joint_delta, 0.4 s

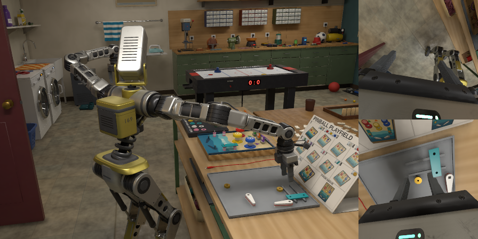R joints 51 100 -76 66 -74 62 5, 259 -714 88, 11 -9 -99, -65 -76 0, 47. L joints 21 124 -7 104 125 -97 8, 294 448 359, 0 0 -100, 0 -100 0, 110. Torso joints 366. Base. Camera -912 -1145 748, 71 63 -32, 65 -76 -3

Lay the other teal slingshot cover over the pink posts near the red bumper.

R494442463311589493337500 B500500500
